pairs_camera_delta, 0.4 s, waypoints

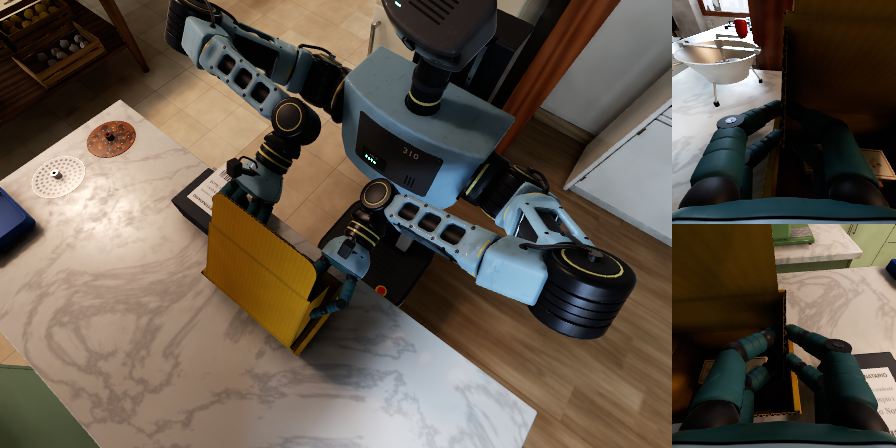R -189 8 607, -56 80 19, -75 -59 29, 0, tips 19 -5 130, 19 7 130, -19 7 131, -19 -6 130. L -38 144 584, -56 83 -9, -82 -53 19, 0, tips 18 6 130, 19 -7 130, -19 -7 130, -19 5 130. Base. Camera 1616, 3 -43 -90

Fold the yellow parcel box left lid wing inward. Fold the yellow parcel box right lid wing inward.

R: position x=+1 y=+0 z=+2 rotation rx=-0.7 ry=-0.5 rz=+0.1 thumb thumb_x=+0 thumb_y=+2 thumb_z=-1 index index_x=+0 index_y=-5 index_z=-2 middle middle_x=+0 middle_y=-5 middle_z=-2 ring ring_x=+0 ring_y=+4 ring_z=-2 | L: position x=+0 y=+0 z=+1 rotation rx=-0.6 ry=-0.4 rz=+0.2 thumb thumb_x=+0 thumb_y=-22 thumb_z=-14 index index_x=+0 index_y=+33 index_z=-25 middle middle_x=+0 middle_y=+33 middle_z=-25 ring ring_x=+0 ring_y=-31 ring_z=-23 | base forward=+0 left=+0 turn_left=+0.0
